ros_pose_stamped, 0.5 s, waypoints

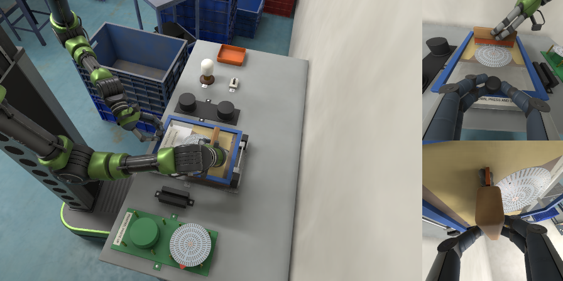R 584 -36 927, -6 72 -70, -98 10 19, 15, tips 0 -16 144, 12 17 145, -12 16 146. L 378 -1 920, 86 -13 -49, -15 -99 0, 17, tips 0 20 145, 12 -16 146, -12 -12 146. Base. Camera 611 -550 1761, -3 54 -84, 99 10 3
right_pose: {position: {x: 0.5844, y: -0.0355, z: 0.9269}, orientation: {x: -0.588, y: 0.708, z: 0.319, w: 0.224}}
right_gripper: {position: 0.0153}
right_thumb: {thumb_x: 0.0000, thumb_y: -0.0158, thumb_z: 0.1444}
right_index: {index_x: 0.0115, index_y: 0.0168, index_z: 0.1453}
right_middle: {middle_x: -0.0115, middle_y: 0.0164, middle_z: 0.1458}
left_pose: {position: {x: 0.3781, y: -0.0008, z: 0.9196}, orientation: {x: 0.861, y: -0.064, z: 0.503, w: 0.040}}
left_gripper: {position: 0.0172}
left_thumb: {thumb_x: 0.0000, thumb_y: 0.0200, thumb_z: 0.1452}
left_index: {index_x: 0.0115, index_y: -0.0164, index_z: 0.1461}
left_middle: {middle_x: -0.0115, middle_y: -0.0121, middle_z: 0.1461}
base: {forward: 0.0000, left: 0.0000, turn_left: 0.000}

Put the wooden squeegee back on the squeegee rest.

right_pose: {position: {x: 0.6118, y: -0.0401, z: 0.9232}, orientation: {x: -0.588, y: 0.710, z: 0.316, w: 0.224}}
right_gripper: {position: 0.0007}
right_thumb: {thumb_x: 0.0000, thumb_y: 0.0110, thumb_z: 0.1310}
right_index: {index_x: 0.0115, index_y: -0.0081, index_z: 0.1336}
right_middle: {middle_x: -0.0115, middle_y: -0.0076, middle_z: 0.1348}
left_pose: {position: {x: 0.3776, y: 0.0000, z: 0.9162}, orientation: {x: 0.864, y: -0.064, z: 0.498, w: 0.038}}
left_gripper: {position: 0.0021}
left_thumb: {thumb_x: 0.0000, thumb_y: 0.0037, thumb_z: 0.1390}
left_index: {index_x: 0.0115, index_y: -0.0052, index_z: 0.1420}
left_middle: {middle_x: -0.0115, middle_y: -0.0019, middle_z: 0.1414}
base: {forward: 0.0002, left: -0.0001, turn_left: 0.000}
